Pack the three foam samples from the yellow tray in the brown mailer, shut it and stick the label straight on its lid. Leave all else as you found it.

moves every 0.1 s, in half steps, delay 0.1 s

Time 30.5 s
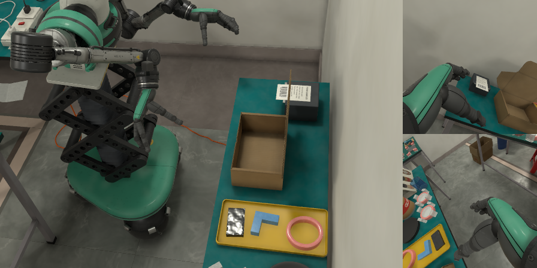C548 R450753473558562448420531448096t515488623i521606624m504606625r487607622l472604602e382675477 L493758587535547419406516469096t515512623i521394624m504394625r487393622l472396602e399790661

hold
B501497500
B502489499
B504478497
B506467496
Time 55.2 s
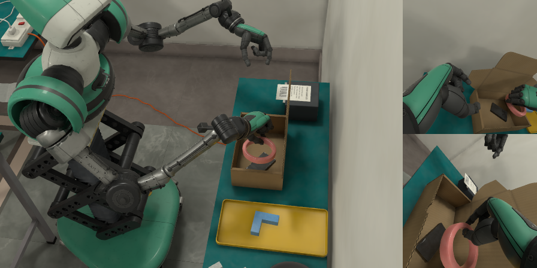C548 R521782490540592500540482590000t515534624i516554626m506545565r490542558l478541553e421773443 L522755547501556417400500498029t515484624i515423625m506457574r490460566l478461559e428772612

hold
R501500502
hold
hold
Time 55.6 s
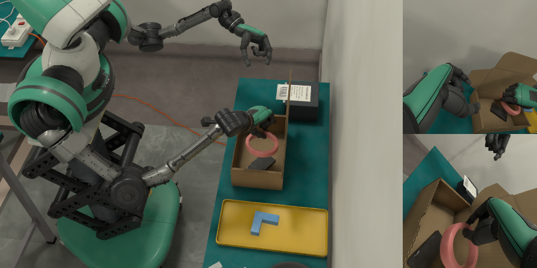C548 R523782494541591500540482590000t515534624i516554625m506545565r490542558l478541553e424771443 L522755547501556417400500498029t515484624i515423625m506457574r490460566l478461559e428772612

R502532499
R503564496
R503584496
R504580495
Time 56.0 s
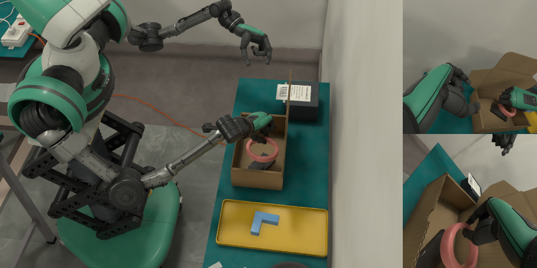C548 R523791494541591500540482590000t515534624i516554625m506545565r490542558l478541553e422773443 L522755547501556417400500498029t515484624i515423625m506457574r490460566l478461559e428772612

R503568498
R500550500
R500524500
R500508500
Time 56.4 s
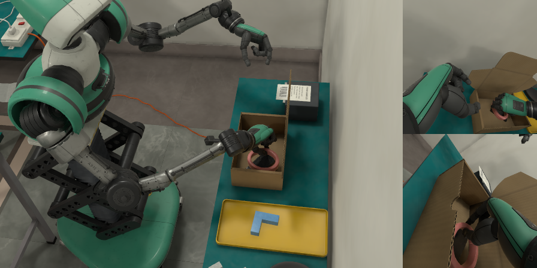C548 R524803494541591500540482590000t515534624i516554625m506545565r490542558l478541553e419776444 L522755547501556417400500498029t515484624i515423625m506457574r490460566l478461559e428772612

hold
hold
Rt501503499i501498499
R500498500t501500500i500499500
R500496500t500499500i500501500
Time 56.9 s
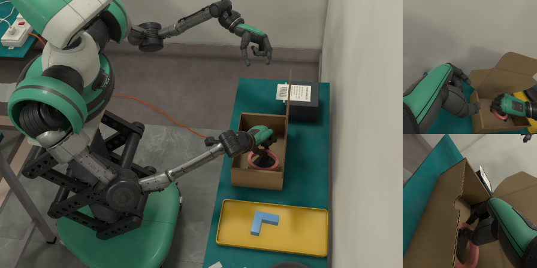C548 R524804494541591500540482590000t515534624i517554625m506545565r490542558l478541553e419776445 L522755547501556417400500498029t515484624i515423625m506457574r490460566l478461559e428772612

Rt500498500i500501500
R499496498t500498500i500502500
R499492498t500497500i499503500
R497470499t500492500i499511500m500500502r500499502l500499502
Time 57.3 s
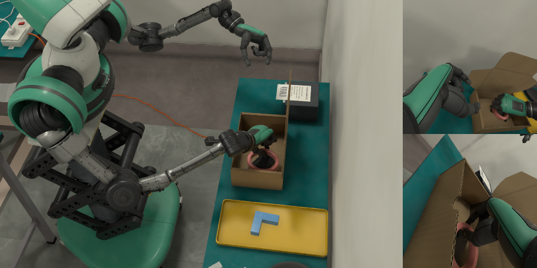C548 R524803494541591500540482590004t515532624i516556626m506545565r490542558l478541553e419776444 L522755547501556417400500498029t515484624i515423625m506457574r490460566l478461559e428772612

R494446494498498501500t500487500i499516500r500499505l501498503
R484434472495494503500t500484500i499519500m500498505l500499502
R472436447490490506500i500514500m500499504r500500504l500500502
R460446424486488508500t500495500i500508500m500500506l500500502
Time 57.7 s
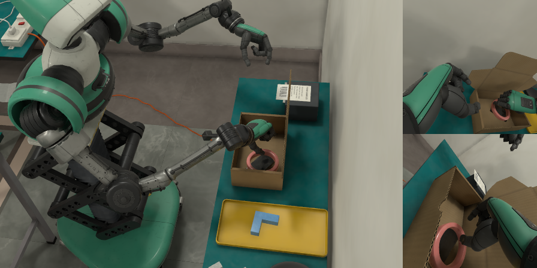C548 R522793490540592499538484591027t515517624i515575626m506544569r490541562l478540555e420774442 L522755547501556417400500498029t515484624i515423625m506457574r490460566l478461559e428772612

R457456412486486508500m500500504r500500502
R463470401486486508500m500500503r500500502l500500502
R472482397490488506500
R485496391493494504500r500499501
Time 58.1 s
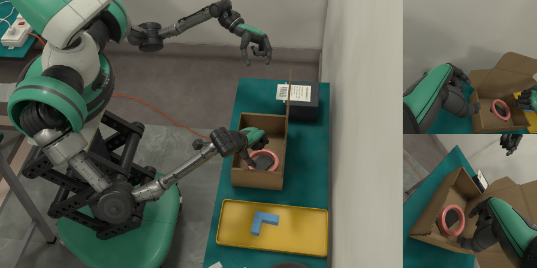C548 R514785472536593494530495595032t515514624i515580626m506544574r490541565l478540558e418770430 L522755547501556417400500498029t515484624i515423625m506457574r490460566l478461559e428772612

R495510388l501500501
R505524390499498503500
R510536396
R520546409l500499501
